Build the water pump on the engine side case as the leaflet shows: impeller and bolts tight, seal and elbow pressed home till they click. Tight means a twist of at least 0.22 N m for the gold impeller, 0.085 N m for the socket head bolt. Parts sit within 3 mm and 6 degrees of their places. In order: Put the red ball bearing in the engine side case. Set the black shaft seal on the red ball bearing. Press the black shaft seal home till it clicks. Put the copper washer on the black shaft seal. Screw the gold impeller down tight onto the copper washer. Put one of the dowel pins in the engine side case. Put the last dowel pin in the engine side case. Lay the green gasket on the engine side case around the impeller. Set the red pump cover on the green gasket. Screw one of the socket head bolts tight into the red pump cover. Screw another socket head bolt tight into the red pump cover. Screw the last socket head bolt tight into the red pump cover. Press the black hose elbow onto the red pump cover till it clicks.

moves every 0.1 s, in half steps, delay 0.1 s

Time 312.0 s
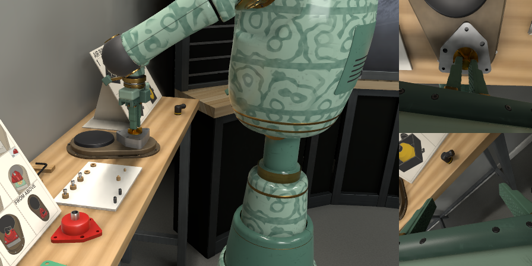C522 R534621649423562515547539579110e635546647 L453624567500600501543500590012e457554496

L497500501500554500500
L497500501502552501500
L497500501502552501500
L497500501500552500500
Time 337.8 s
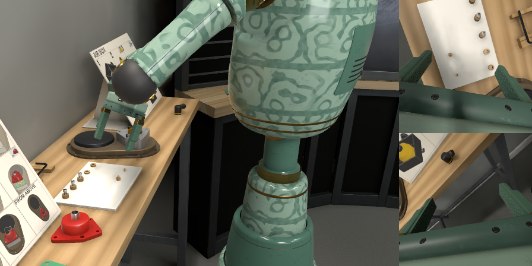C522 R534621649423562515547539579110e635546647 L445618512472588463419499559110e469558461

L493502385497482501500
L493502385497484501500e521446420
L492502387497484501500
L492504387498484499500
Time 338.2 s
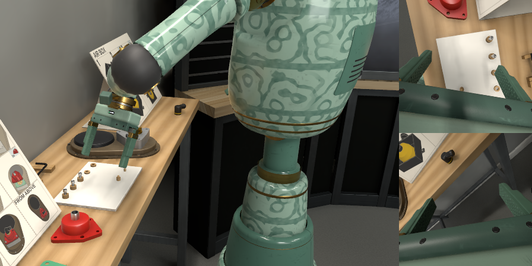C522 R534621649423562515547539579110e635546647 L444618488476588458413499549110e473546444

L492502387500484500500
L492502387499484502500
L492502387497484501500
L492502387498484499500
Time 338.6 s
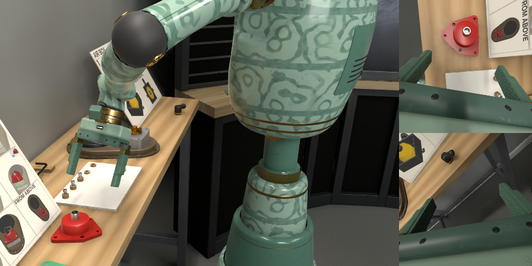C522 R534621649423562515547539579110e635546647 L442619464480587455408499539110e475530434

L494502388498484499500
L495502386497484501500
L492502387499484502500
L492502387500484500500
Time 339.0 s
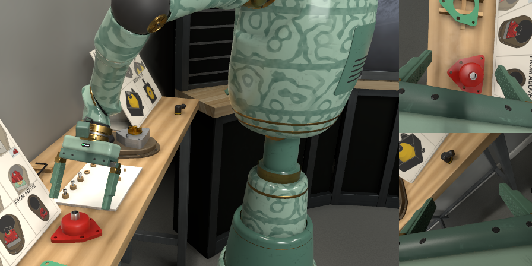C522 R534621649423562515547539579110e635546647 L441620440486587452404499528110e476516430

L493504389500484500500
L493512394498484499500
L496520405497486501500
L496528435499492502500
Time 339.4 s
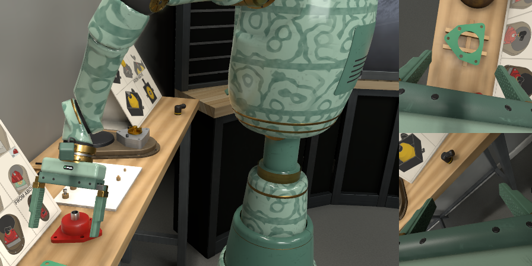C522 R534621649423562515547539579110e635546647 L440623418491586450401500517110e476512430

L499530467500496500500
L500520488
hold
hold
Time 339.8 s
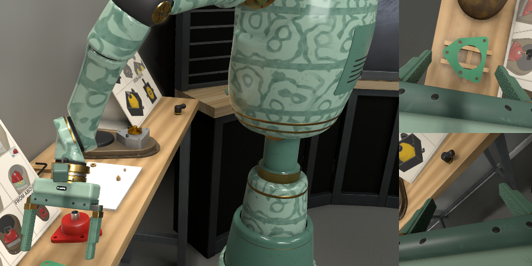C522 R534621649423562515547539579110e635546647 L440627414492586450401500515110e477516430

hold
L498514492
L495530481
L497542477
L496542479
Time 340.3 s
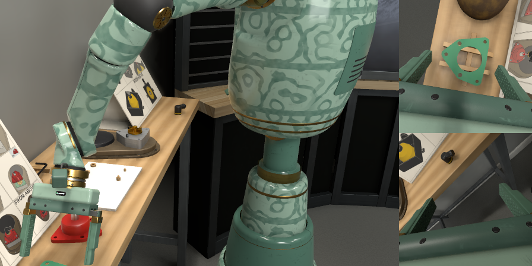C522 R534621649423562515547539579110e635546647 L439631411492586450401500515110e477522430

L499534486
L500524493
L499512497
hold
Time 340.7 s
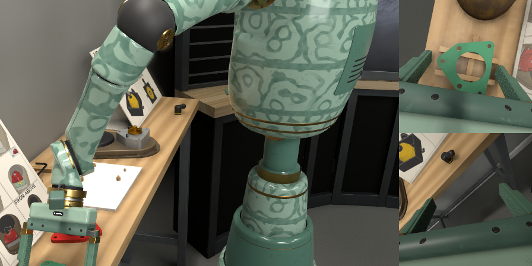C522 R534621649423562515547539579110e635546647 L439638408493586450401500515110e478528431

hold
hold
L500498500500500500484
hold
hold
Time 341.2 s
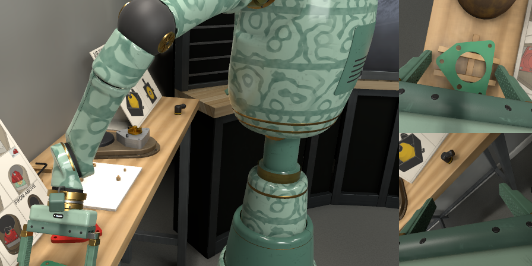C522 R534621649423562515547539579110e635546647 L439638409492586450401500515095e478528431

hold
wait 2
L500466500499498502500
L501432503499492502500
L504412521500470500500
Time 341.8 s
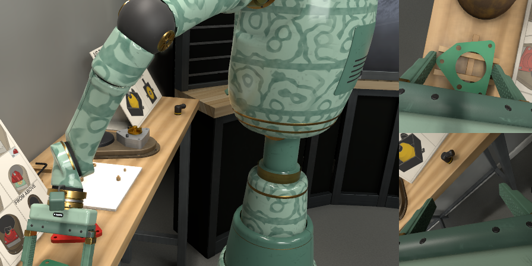C522 R534621649423562515547539579110e635546647 L439634408492586449401499514096e477521430

L509412544501448498500
L512432574501436498500
L516458600501434498500
L516482611501436498500
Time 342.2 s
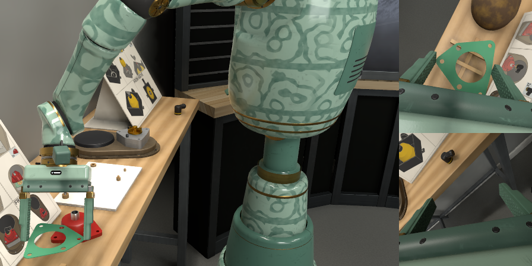C522 R534621649423562515547539579110e635546647 L440618420510586450402499478096e476514430

L517494617501434498500
L516500619501434498500
L514500622499434497500
L512500623499434497500
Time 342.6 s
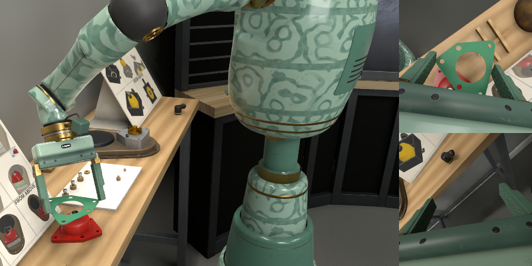C522 R534621649423562515547539579110e635546647 L443617444532586461423499436096e474527434

L511502620500432500500
L511500620500432500500
L512500618501434498500
L512500618503434499500
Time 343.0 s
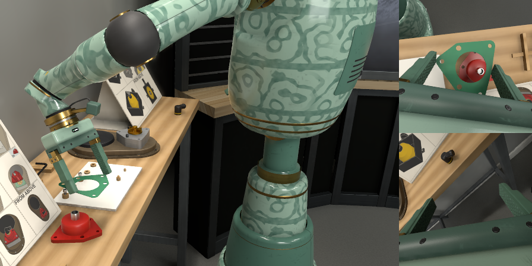C522 R534621649423562515547539579110e635546647 L445617469547586480462499408096e470537441

L511500615502434501500
L509500614500434500500
L508500616501434498500
L507500615503434499500
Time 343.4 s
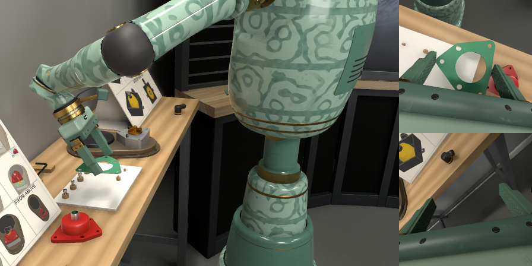C522 R534621649423562515547539579110e635546647 L447617493551586504509499400096e468542446

L508500613502432501500
L509498612501432503500
L509498612502434501500
L507500611502434501500
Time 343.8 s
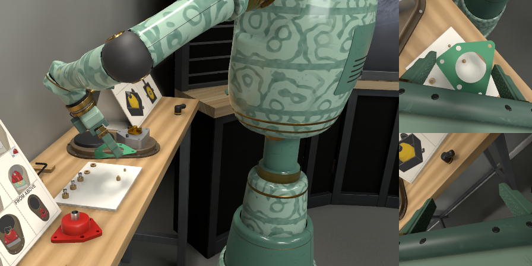C522 R534621649423562515547539579110e635546647 L448617517543586527554499416096e468545449

L507500611502432501500
L510500610502432501500
L509500607501434503500
L509502603502436504500
